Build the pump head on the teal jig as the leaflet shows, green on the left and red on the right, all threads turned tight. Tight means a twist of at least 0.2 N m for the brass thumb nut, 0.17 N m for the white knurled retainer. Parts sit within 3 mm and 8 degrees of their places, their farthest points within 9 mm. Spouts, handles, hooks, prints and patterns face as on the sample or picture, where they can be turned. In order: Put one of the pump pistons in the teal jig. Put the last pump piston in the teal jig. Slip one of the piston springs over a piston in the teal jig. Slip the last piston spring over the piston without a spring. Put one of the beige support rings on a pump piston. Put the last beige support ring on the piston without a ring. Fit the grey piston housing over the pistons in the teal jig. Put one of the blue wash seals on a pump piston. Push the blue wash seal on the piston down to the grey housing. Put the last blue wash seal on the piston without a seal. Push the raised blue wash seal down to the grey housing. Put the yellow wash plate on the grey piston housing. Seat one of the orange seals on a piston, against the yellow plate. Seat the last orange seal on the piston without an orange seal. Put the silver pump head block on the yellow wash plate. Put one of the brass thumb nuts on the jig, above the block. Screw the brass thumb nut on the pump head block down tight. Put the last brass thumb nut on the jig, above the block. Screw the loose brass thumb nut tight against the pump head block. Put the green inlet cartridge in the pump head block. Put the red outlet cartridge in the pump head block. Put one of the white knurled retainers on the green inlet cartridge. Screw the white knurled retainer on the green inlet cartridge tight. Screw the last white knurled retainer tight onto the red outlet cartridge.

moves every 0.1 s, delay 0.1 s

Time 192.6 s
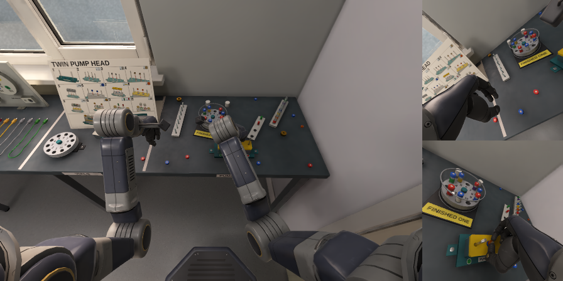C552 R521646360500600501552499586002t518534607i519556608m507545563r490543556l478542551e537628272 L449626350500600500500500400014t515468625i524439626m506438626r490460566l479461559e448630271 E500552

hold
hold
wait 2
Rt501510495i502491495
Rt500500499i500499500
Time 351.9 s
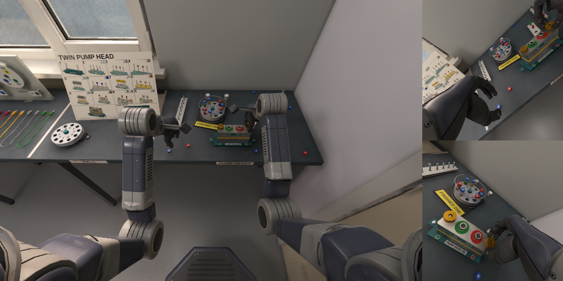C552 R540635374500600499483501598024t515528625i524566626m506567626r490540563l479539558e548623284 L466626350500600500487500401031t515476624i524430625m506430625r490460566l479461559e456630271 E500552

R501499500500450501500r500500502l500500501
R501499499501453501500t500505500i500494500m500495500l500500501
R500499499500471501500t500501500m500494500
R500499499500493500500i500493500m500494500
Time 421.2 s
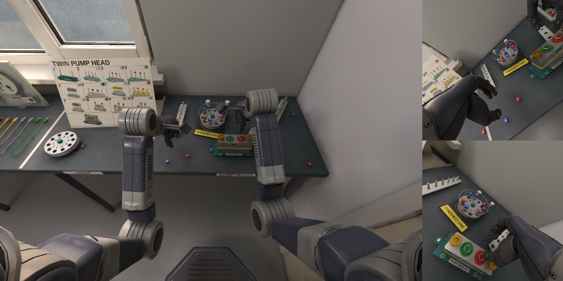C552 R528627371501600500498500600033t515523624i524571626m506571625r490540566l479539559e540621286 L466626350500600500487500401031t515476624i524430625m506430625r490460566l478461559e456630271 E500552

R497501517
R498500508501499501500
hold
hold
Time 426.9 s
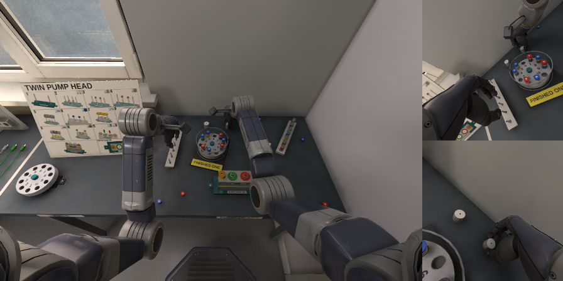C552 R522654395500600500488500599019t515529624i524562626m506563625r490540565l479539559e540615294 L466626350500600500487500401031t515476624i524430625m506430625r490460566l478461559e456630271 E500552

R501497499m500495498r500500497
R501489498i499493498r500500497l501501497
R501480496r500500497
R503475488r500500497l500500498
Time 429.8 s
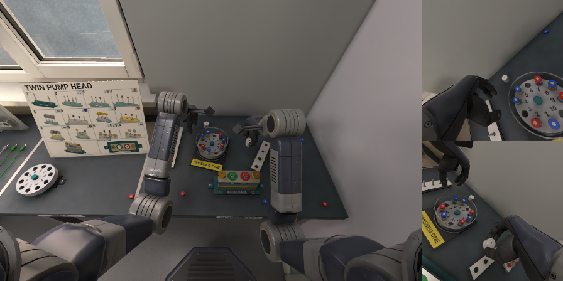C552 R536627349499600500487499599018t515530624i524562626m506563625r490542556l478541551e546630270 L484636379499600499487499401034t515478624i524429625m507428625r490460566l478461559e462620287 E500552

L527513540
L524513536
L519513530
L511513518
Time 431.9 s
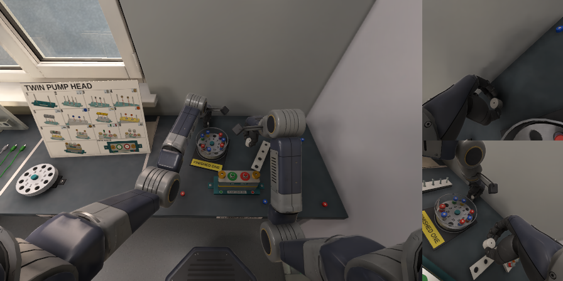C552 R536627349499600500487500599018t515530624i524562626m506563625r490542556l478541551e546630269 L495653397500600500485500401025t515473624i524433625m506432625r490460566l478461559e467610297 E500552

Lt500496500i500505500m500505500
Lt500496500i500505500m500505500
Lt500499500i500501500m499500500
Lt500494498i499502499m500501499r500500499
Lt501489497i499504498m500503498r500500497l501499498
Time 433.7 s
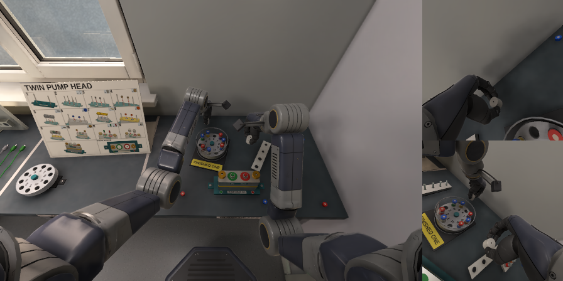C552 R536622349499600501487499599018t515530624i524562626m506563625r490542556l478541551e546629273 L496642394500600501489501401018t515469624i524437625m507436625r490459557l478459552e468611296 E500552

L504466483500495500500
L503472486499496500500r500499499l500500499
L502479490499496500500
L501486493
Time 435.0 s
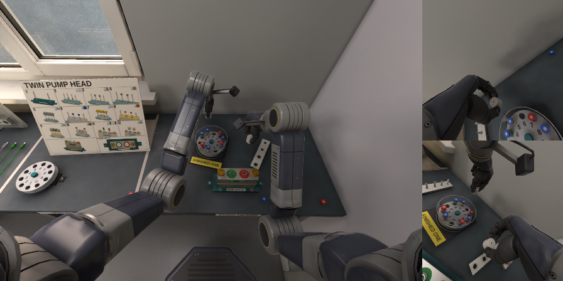C553 R536622348500600500487500599018t515530624i524562626m506563625r490542556l478541551e546628271 L498627385501600500498500400018t515470624i524437625m507436625r490457556l478458551e471610293 E500552

B449482500
B444480500
B442480501
B443480501
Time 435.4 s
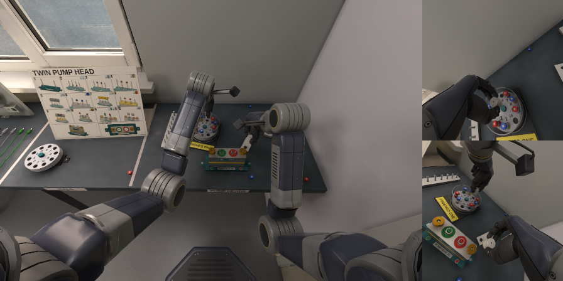C552 R536622349499600501487499599018t515530624i524562626m506563625r490542556l478541551e544629277 L498626386500600500498500400018t515470624i524437625m507436625r490457556l478458551e469610299 E500552

B447481501
B453484501
B462487500
B473491500
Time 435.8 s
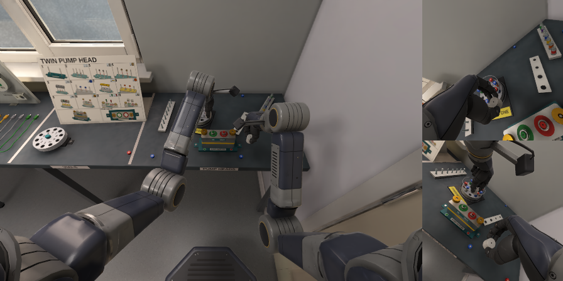C552 R536622350499600501487499599018t515530624i524562626m506563625r490542556l478541551e544629277 L498626387500600500498500400018t515470624i524437625m507436625r490457556l478458551e469610299 E500552

B486495500
hold
hold
Rm500496499r500501499
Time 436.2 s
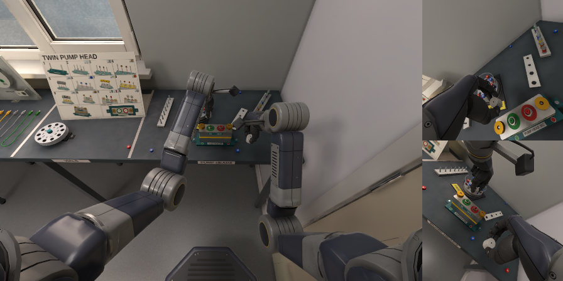C552 R536622350499600500487500599018t515530624i524562626m506563625r490542556l478541551e545628274 L498626387500600500498500400018t515470624i524437625m507436625r490457556l478458551e470610296 E500552

hold
hold
hold
hold
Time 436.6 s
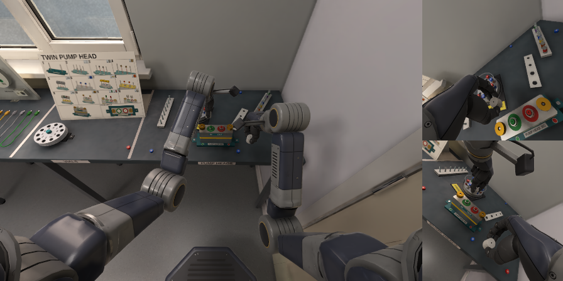C552 R536622349499600501487499599018t515530624i524562626m506563625r490543556l478541551e545629274 L498626387500600500498500400018t515470624i524437625m507436625r490457556l478458551e470610296 E500552

hold
hold
hold
hold
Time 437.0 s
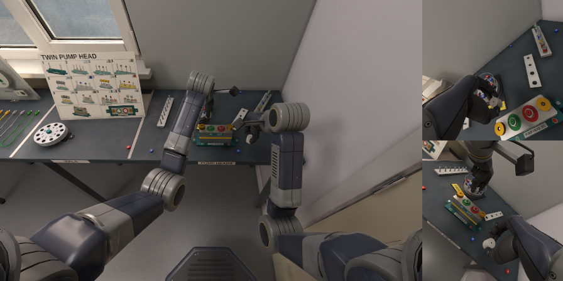C552 R536622349499600500487500599018t515530624i524562626m506563625r490543556l478541551e546629273 L498626387500600500498500400018t515470624i524437625m507436625r490457556l478458551e470610295 E500552

hold
hold
Lt502490498m499505498
hold
hold
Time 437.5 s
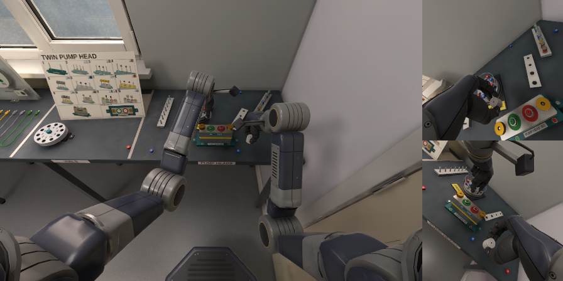C552 R536622349499600500487500599018t515530624i524562626m506563625r490543556l478541551e546629273 L498626387500600500498500400018t515470624i524437625m506436625r490457556l478458551e470610295 E500552

R506496498500501500500 L501497491500497500500
R513491498500503500500 L503494483500495500500
R520486498500505500500 L505493477500493500500
R525484498500506499500 L506494475500492500500
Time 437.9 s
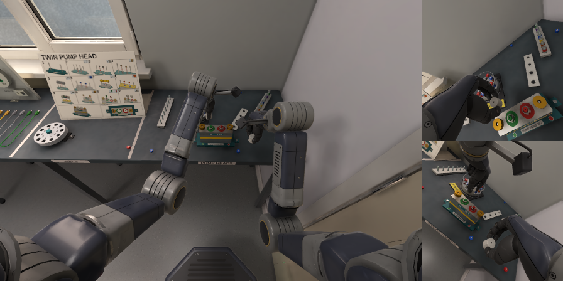C552 R540620349499600500490500599018t515530624i524562626m506563625r490543556l478541551e546628276 L499625382500600500503500400018t516470624i524437625m506437624r490457556l478458551e472612292 E500552

R526484498500506499500 L504500481500494501500
R523485498500505500500 L502506490499496501500
R517489499500504500500 L500505496
R511493499 L499502498500500500500
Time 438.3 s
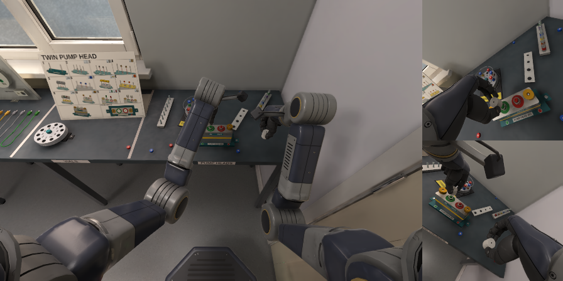C552 R550613349500600501498499600018t515530624i524562626m506563625r490543556l478541551e548625281 L500625376500600500511500401018t516470624i524437625m506437624r490457556l478458551e472615290 E500552

R505496498500501499500 Lt500490497m500504499
hold
R499499499
hold
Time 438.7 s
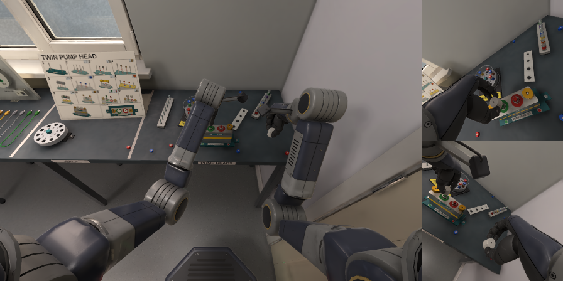C552 R553612348500600500500500600018t515530624i524562626m506563625r490543556l478541551e548625281 L500626375500600500511500401018t515470624i524437625m506436625r490457556l478458551e472615289 E500552

hold
hold
hold
hold
R499499499
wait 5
L500503498
L500507496
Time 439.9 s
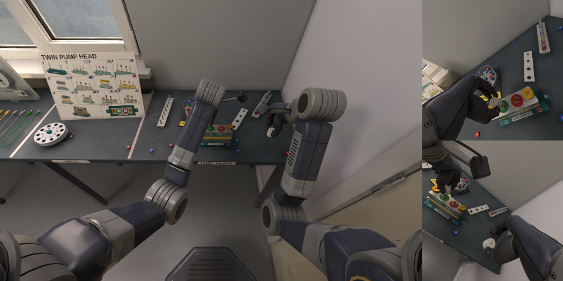C552 R552612349500600500500500600018t515530624i524562626m506563625r490543556l478541551e548625282 L500626376500600500511500401018t515470624i524437625m506436625r490457556l478458551e472615289 E500552

L500508497
L500507498
L499507499
L499506499
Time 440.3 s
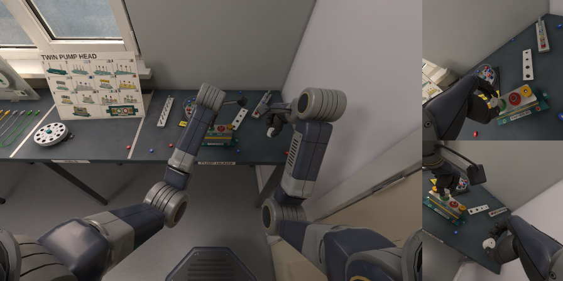C552 R552612349500600500500500600018t515530624i524562626m506563625r490543556l478541551e548625282 L501629375500600500511500401018t515470624i524437625m506436625r490457556l478458551e471617287 E500552

L499503499
hold
hold
L500499499500520500500
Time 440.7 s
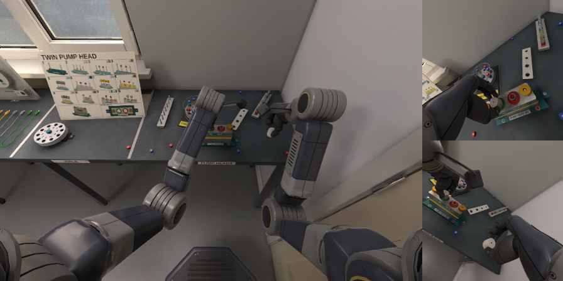C552 R552612349500600500500500600018t515530624i524562626m506563625r490543556l478541551e548625281 L500631375500600500511500401018t515470624i524437625m506436625r490457556l478458551e471617287 E500552

L500500499499541499500
L499499498500549499500
L499499498500549499500
L500499499500549499500
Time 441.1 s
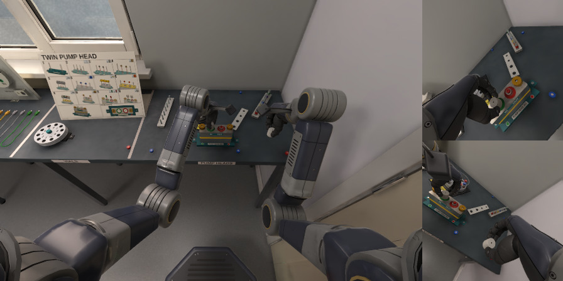C552 R552612349500600500500500600018t515530624i524562626m506563625r490543556l478541551e548625281 L501631375500600500456500410018t515470624i524437625m506436625r490457556l478458551e464617290 E500552

L500499499500549499500
L500499498500549499500
L500499498500546499500t501492498i499505499m500503499
L500500499500528499500t500497500i500502500m500501500
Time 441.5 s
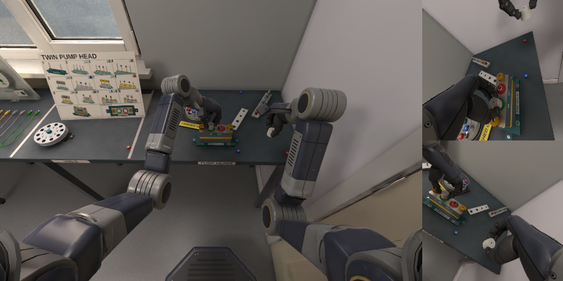C552 R552612349500600500500500600018t515530624i524562626m506563625r490543556l478541551e548625281 L500631375500600500407500463018t515470624i524437625m506437625r490457556l478458551e460608301 E500552

L500501499500506500500t500501500i500499500m500499500
L500501499500481500500t500502500i500498500m500497500
L500501499500462500500i500498500
L500501499501454501500
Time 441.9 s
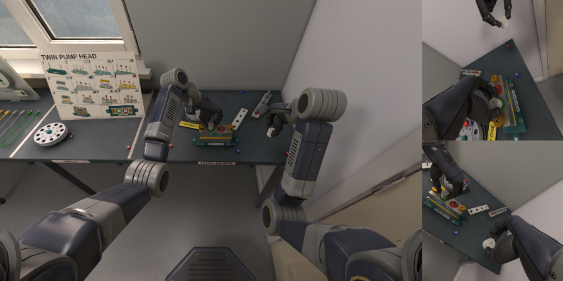C552 R552612349500600500500500600018t515530624i524562626m506563625r490543556l478541551e548625281 L500632375500600499409500459022t515473624i524436625m506435625r490457556l478458551e460612297 E500552

L500499499501452501500i500498500r500500501
L500499499500452500500r500500503l501501503e515513480
L500499499500452500500r500501503
L500499499500452501500r500502507l501502506
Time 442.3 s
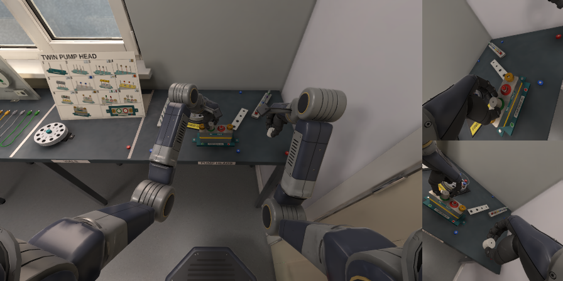C552 R552612349500600500500500600018t515530624i524562626m506563625r490543556l478541551e548625282 L500632375501600499458500409024t515473624i524434625m506434625r490458558l478459552e466618288 E500552

L500499499500452502500l500501504
L500499500501452501500m501499500r500500504
L500500500501452501500r500500502l500500502
L500499499500452501500r500500502
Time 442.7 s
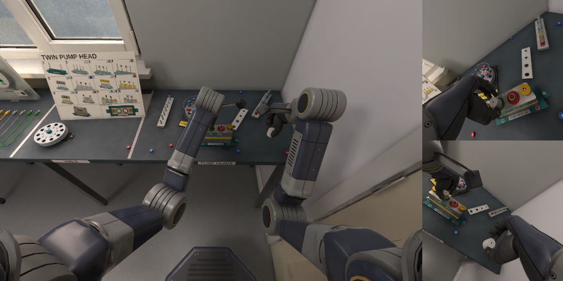C552 R552612349500600500500500600018t515530624i524562626m506563625r490543556l478541551e548625282 L500632375501600500528500404024t515473624i524434625m506434625r490459564l478460557e474615288 E500552

L500498499500456501500t500496500i500505500m500503500r500501502l501500502
L499498499500473501500t500495500m500504500
L499499499500493500500t500498500i500506500m500504500r500500501
L499500499500518500500i499501500m499500500
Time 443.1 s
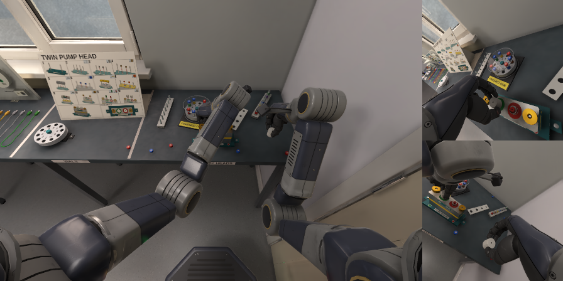C552 R552612349500600500500500600018t515530624i524562626m506563625r490543556l478541551e548625281 L500632375500600500571500430020t515471625i524437626m507435625r490460566l479461559e481607292 E500552

L499500499500538499500t501494498i499503499m500501499r500500499
L499500498500547499500t501489497i499504498m500503498r500500497l500500498
L499500499500548500500t500488497i499506498m500505499
L499499499500548500500t499489497m500504499r500500497l501500497
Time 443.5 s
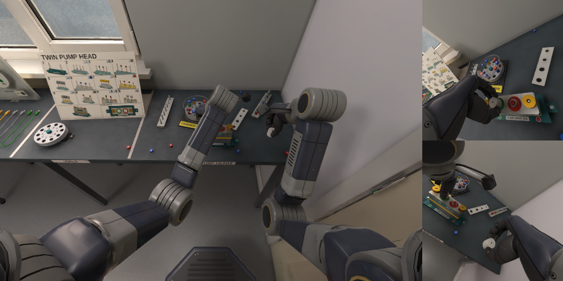C552 R552612349500600500500500600018t515530624i524562626m506563625r490543556l478541551e548625282 L501632375500600500524500403018t516470624i524437625m506436624r490460564l479460558e472617287 E500552

L499499499500548499500r500500497
L499499499500549498500i499506498r500500497l501499498
L499499500500549499500r500500497l500500498
L499499500500548499500
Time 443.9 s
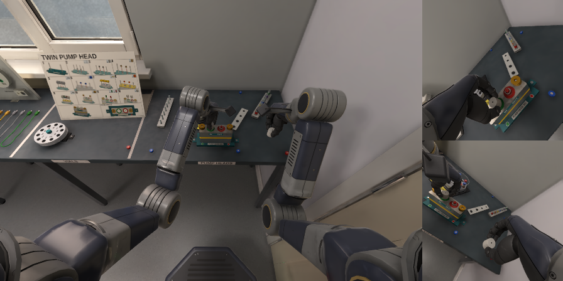C552 R552612349500600500500500600018t515530624i524562626m506563625r490543556l478541551e548625282 L501632375499600500454499411018t516470624i524438625m506436625r490460561l479460555e464617290 E500552

L499499500500548499500t499489497r500499497l500500498
L499499500499548498500
L499498500499545498500t498489497r500499498l500499498
L500498500500528499500
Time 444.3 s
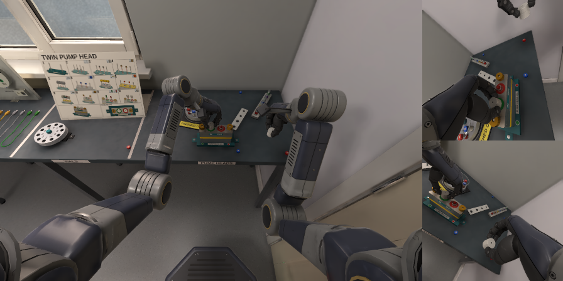C552 R552612349500600500500500600018t515530624i524562626m506563625r490543556l478541551e548625282 L500632375499600499407499463018t516470624i524438625m506436625r490459558l479460553e460608301 E500552

L500498499r499499499l500499498
L500498499500502499500
hold
Lr500499499l500499500
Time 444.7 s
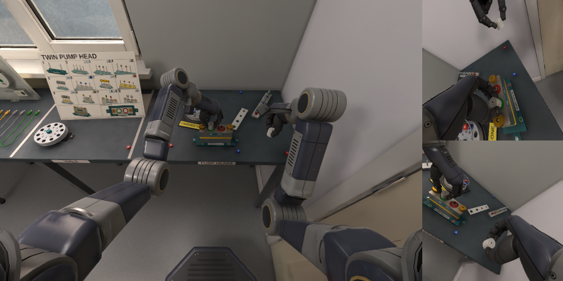C552 R552612349500600500500500600018t515530624i524562626m506563625r490543556l478541551e548625282 L500632375500600500402500479018t515470624i524438625m506436625r490458557l478459551e460606303 E500552

Lt499492498i499504499m500503499
L500498500500499500500t500497500i500501500m500501500l501500500
L500498500500496500500t500501500i500499500m500499500r500501501l500501500
L500499500500480501500t500502500i500498500m500498500
L500500499500462501500m500498500
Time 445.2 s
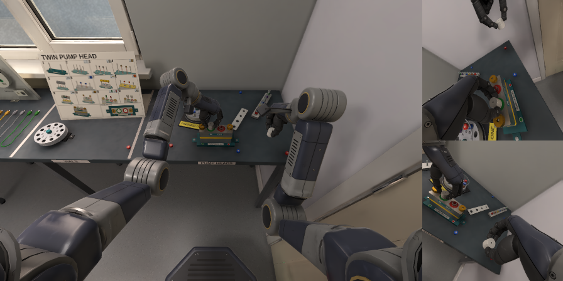C552 R552612349500600500500500600018t515530624i524562626m506563625r490543556l478541551e548625282 L500632375500600499404500473021t516472625i524437626m507435625r490458557l478459551e460608300 E500552

L500500498500453500500i500499500m500499500
L500499498501452500500
L500499499500452501500i500499500
L501500499500452501500r500500501l501500501e518507486
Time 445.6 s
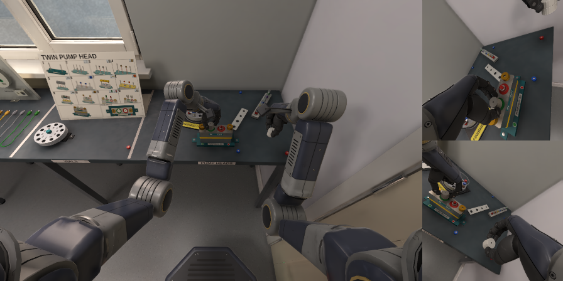C552 R552612349500600500500500600018t515530624i524562626m506563625r490543556l478541551e548625282 L500632375500600500443500418023t515473624i524435625m507434625r490459557l478459551e463618290 E500552

L501500499500453501500i500499500
L500500499500453501500r500500501l501500501
Rt502511497m499495498 L500499499500452501500r500500502l500500502
L500499499500452501500m500499500r500500503l500500503
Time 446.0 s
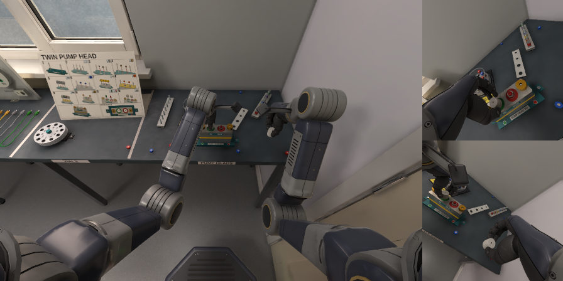C552 R552612349500600500500500600018t515530624i524562626m506563625r490543556l478541551e548625282 L500631375501600500510500401024t515473624i524434626m507434625r490459558l478459552e472616287 E500552

L500499499500452501500r500500502
L499499499500455501500t500495500i500505500m500504500r500501506l501502506
L499499499500472501500
L499499499500493500500t500499500i500506500m500505500
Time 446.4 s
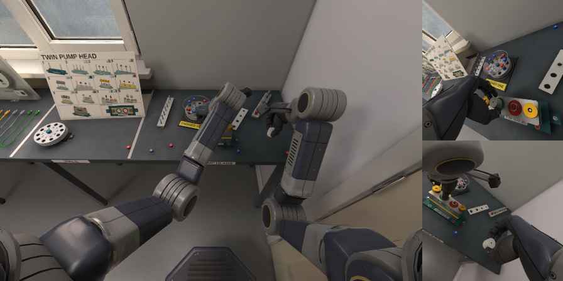C552 R552612349500600500500500600018t515530624i524562626m506563625r490543556l478541551e548625282 L500631375500600500569500428021t515472625i524436626m507436625r490460563l479461557e481607292 E500552

L499500499500519500500t501497499i499502499m500501499
L499500499500539500500t501492498i499503499m500502499r500500499l500500499
L500500498500547499500t501487496i499504498m500503498r500500497l501500497
L500500499500548499500t500488497
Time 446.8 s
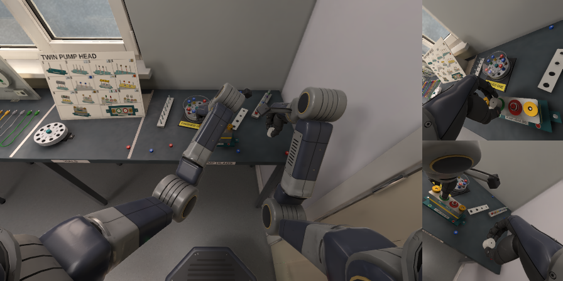C552 R552612349500600500500500600018t515530624i524562626m505563625r490543556l478541551e548625282 L501631375500600500540500409019t516471625i524437626m507437625r490460565l479461559e474615288 E500552

L499500499500548499500t500488497i499506498m499504498r500500497l501499497
L499499499500548499500t500492498i499505499m500503499r500500497l501500497
L500499499500548500500t500491498m500504499l500500498
L500499499500548500500t500490497i499506498r500500497l500500498
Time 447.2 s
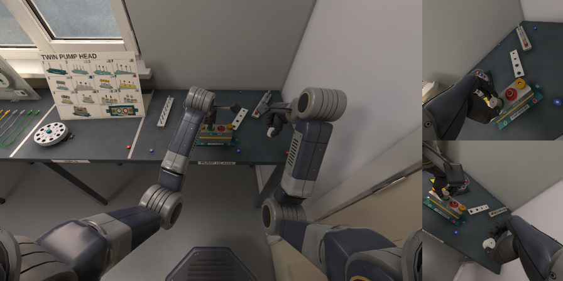C552 R552612349500600500500500600018t515530624i524562626m505563625r490543556l478541551e548625282 L501631375500600500470500405018t515470624i524437626m506437625r490460561l479461555e466618288 E500552

L500499499500548499500t500488497i499507498l500500498
L500499499500548499500i499506498r500499497l500499498
L500499499500548499500
L500499499500544499500t500491498i499504499m500503499
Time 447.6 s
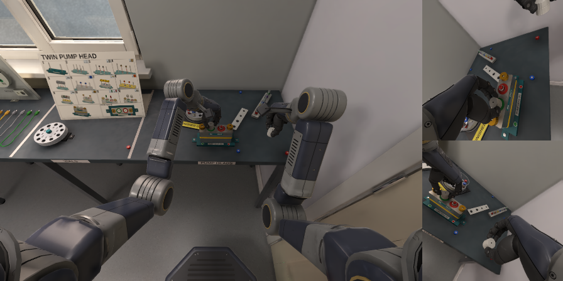C552 R552612349500600500500500600018t515530624i524562626m505563625r490543556l478541551e548625282 L501632375499600500415499448018t515470624i524438625m506437625r490459558l479460553e461611298 E500552

L500499499500527499500t500497500i500501500m500501500r500500501
Rt500511497 L500499499500506499500t500501500i500499500m500499500r500501501l500501501
L500499499500482500500t500502500i500498500m500498500r500501501
L500500498500462501500i500498500m500497500
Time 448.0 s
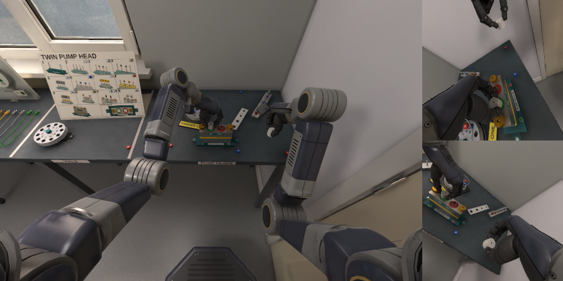C552 R552612349500600500500500600018t515530624i524562626m505563625r490543556l478541551e548625282 L500631375500600500404500473021t516472625i524436626m506436625r490460558l479460553e460608300 E500552

L500500498500454501500t500501500i500498500
L500499499501452501500i500498500m500499500r500500501
L500499499501452501500r500500503l500500503
L500500499500452500500t499500500r500500504
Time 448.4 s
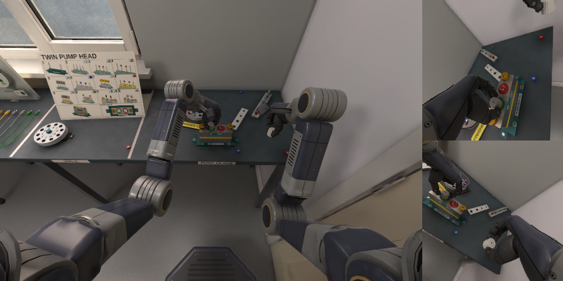C552 R552612349500600500500500600018t514530624i524562626m505563625r490543556l478541551e548625282 L500631375500600500435499424024t516473625i524434626m506434625r490460559l478461553e462616292 E500552

L500500499500452500500r500500502l501501503e520501490
L500500499500452501500r500500502l501500502
L501499499500452501500r500500502
L500499499500452501500l500500502
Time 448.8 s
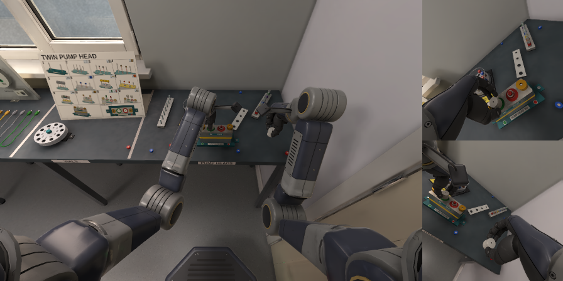C552 R552612349500600500500500600018t514530624i524562626m505563625r490543556l478541551e548625282 L500632375501600500502500400025t515473625i524433626m506434625r491460562l479462557e470618287 E500552

L500499499500452501500r500500502
L499499499500456501500
L499498499500472501500r500500502l500499501
hold
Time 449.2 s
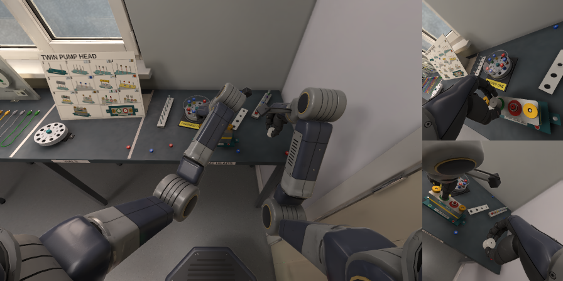C552 R552612349500600500500500600018t514530624i524562626m505563625r490543556l478541551e548625282 L500632375500600500569500428025t515473625i524433626m506434625r491460565l479462559e481607292 E500552

hold
hold
Lt500493500i500506500m500504501
L500500499500504500500
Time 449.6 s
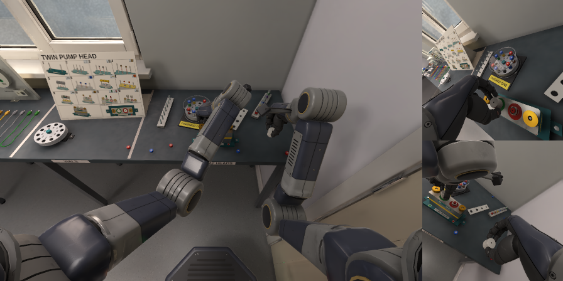C552 R552612349500600500500500600018t514530624i524562626m505563625r490543556l478541551e548625282 L500631375500600500572500431025t515473625i524433626m506434625r491460566l479461559e481607292 E500552

L500500499500520500500t500498500i500506500m500505500
L499500499500538499500t501495499i499502499m500502499
L499501499500547499500t501490497i499504498m500504498r499499499l500500499
L500501499500548499500t501486496i499505498m500505498r500500497l500500497
